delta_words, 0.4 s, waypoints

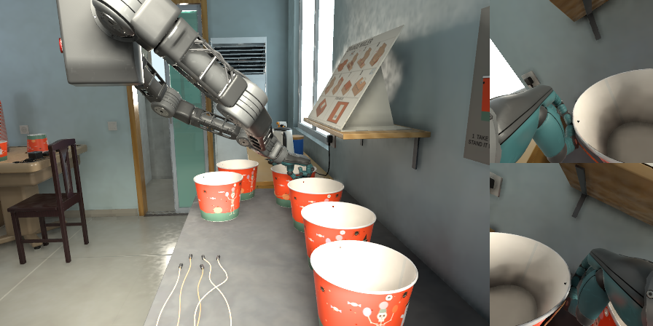R 212 333 1189, 28 94 19, 95 -29 6, 0, tips 18 40 105, 19 56 107, 7 45 63, -10 43 56. L 163 333 1387, 33 94 -3, -87 30 -40, 0, tips 17 -39 105, 19 -55 107, 7 -45 63, -10 -43 56. Base. Camera 453, -1 21 98, 100 2 0

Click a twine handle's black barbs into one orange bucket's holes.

R left 7 down 2 away 15 tipaway 3 cw 3 tipleft 1t503518487i504482488r500500501 L right 2 down 1 near 17 tipnear 3 ccw 4 tipright 2t503482488i504518487m500500500r500500500 B500500500
